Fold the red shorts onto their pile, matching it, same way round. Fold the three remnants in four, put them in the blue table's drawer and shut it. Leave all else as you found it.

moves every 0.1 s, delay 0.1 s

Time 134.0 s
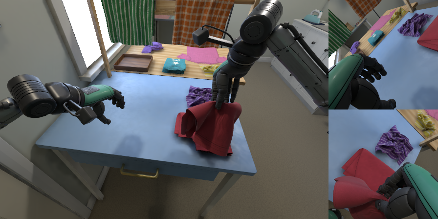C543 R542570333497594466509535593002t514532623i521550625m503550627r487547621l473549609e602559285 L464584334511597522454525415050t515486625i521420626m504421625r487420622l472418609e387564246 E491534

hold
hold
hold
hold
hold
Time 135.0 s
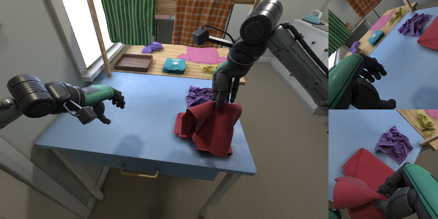C543 R542570333497594466509535593002t514532623i521550625m503550627r487547621l473549609e603559285 L464584334511597522454525415050t515486625i521420626m504421625r487420622l472418609e387564246 E491534

R500510501e506498496
R500513502e508496495
R501512502e507497495
R501509504e505497497
R501507506e503496499
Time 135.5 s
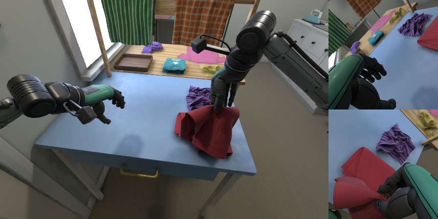C543 R542575333497594466509535593002t514532623i521550625m503550627r487547621l473549609e605558283 L464584334511597522454525415050t515486625i521420626m504421625r487420622l472418609e387564246 E491534

R501505508e502495500
R501505508e502496500
R501505508
R501505509
R500505510
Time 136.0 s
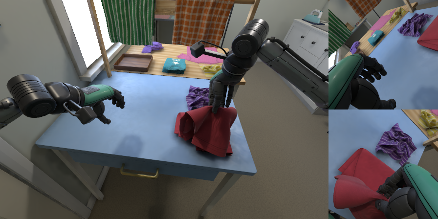C543 R543579337497594465509535593002t514532623i521550625m503550627r487547621l473549609e606556284 L464584334511597522454525415050t515486625i521420626m504421625r487420622l472418609e387564246 E491534

R500505509
R501504509
R502504509
R501505509
R501506510
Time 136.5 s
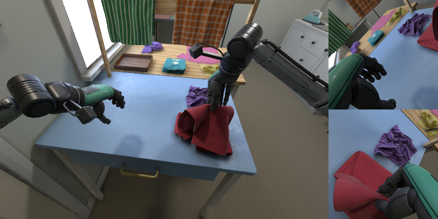C543 R544582343497594465509535593002t514533623i521550625m503550627r487547621l473549609e604557285 L464584334511597522454525415050t515486625i521420626m504421625r487420622l472418609e387564246 E491534

R501506510
R502506510
R502506509501500500500
R501507509
R501507509
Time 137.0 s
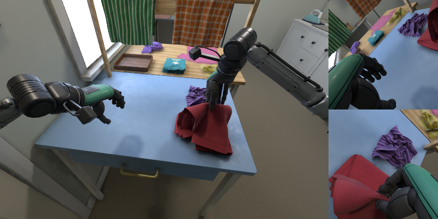C543 R544585348497594466509534594002t514533623i521550625m503550627r487547621l473549609e602558286 L464584334511597522454525415050t515486625i521420626m504421625r487420622l472418609e387564246 E491534

R501506510
R501507510
R501508509
R501508509501500500500
R501508509
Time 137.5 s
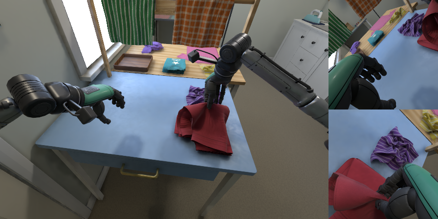C543 R545590353497594466509534594002t514533623i521550625m503550627r487547621l473549609e600559287 L464584334511597522454525415050t515486625i521420626m504421625r487420622l472418609e387564246 E491534

R501508509
R501508509501500500500
R501508509
R501508509501500500500
R501509509501500500500
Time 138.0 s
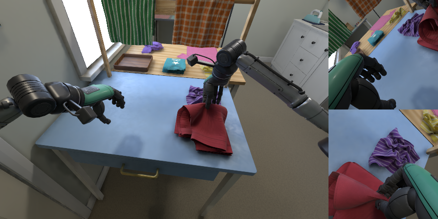C543 R545594359497594467509533594002t514533623i521550625m503550627r487547621l473549609e598560288 L464584334511597522454525415050t515486625i521420626m504421625r487420622l472418609e387564246 E491534

R501510509501500500500
R502510509502500500500
R502510509
R501510509501500500500
R501510509501500500500
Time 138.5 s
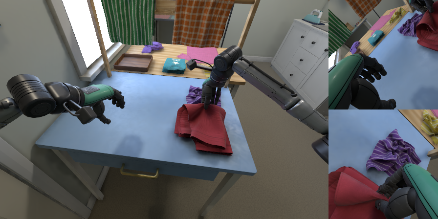C543 R546600364497595469509531595002t514533623i521550625m503550627r487547621l473549609e597562289 L464584334511597522454525415050t515486625i521420626m504421625r487420622l472418609e387564246 E491534

R501510508502500500500
R501510506503500500500
R501509505
R501508505502500500500
R500505504
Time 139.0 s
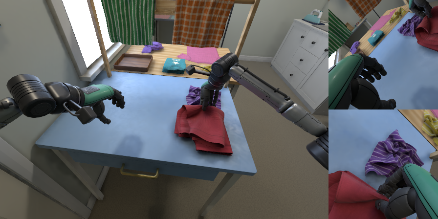C543 R547606368497596472508528596002t514533623i521550625m503550627r487547621l473549609e595564289 L464584334511597522454525415050t515486625i521420626m504421625r487420622l472418609e387564246 E491534

R500502501
hold
hold
hold
R500501498501500500500
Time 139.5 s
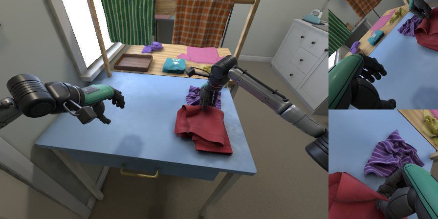C543 R547607369497596474508527596002t514533623i521550625m503550627r487547621l473549609e595564289 L464584334511597522454525415050t515486625i521420626m504421625r487420622l472418609e387564246 E491534

R500503497502500499500
R500504496503500499500
R500504496503500500500
R500504496503500500500
R500505496503500500500
